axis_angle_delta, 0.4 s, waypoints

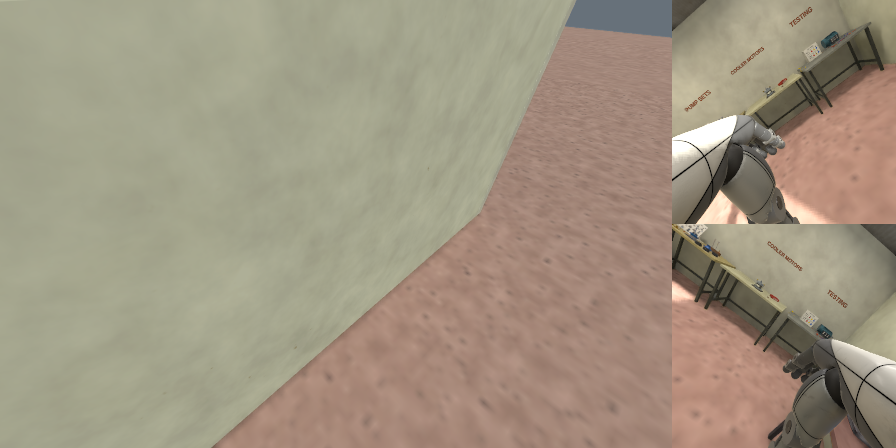R 553 -270 215, 26 0 -97, 97 0 26, 104, tips 9 -10 133, 25 112 135, 7 113 135, -11 113 131. L 552 269 214, 26 0 -97, -97 0 -26, 104, tips 9 10 133, 25 -112 135, 6 -113 135, -11 -113 131. Base. Camera -250 -2190 1544, 49 55 -68, 74 -67 -1

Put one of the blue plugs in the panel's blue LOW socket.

right position: -0.1 0.0 0.0; rotation: 0.58 -0.81 -0.02 0.1; thumb: 0.0 0.0 0.0; index: 0.0 0.0 0.0; middle: 0.0 0.0 0.0; ring: 0.0 0.0 0.0
left position: -0.1 0.0 0.1; rotation: 0.75 -0.66 0.00 0.1; middle: 0.0 0.0 0.0
base: 9.6 0.0 -1.4
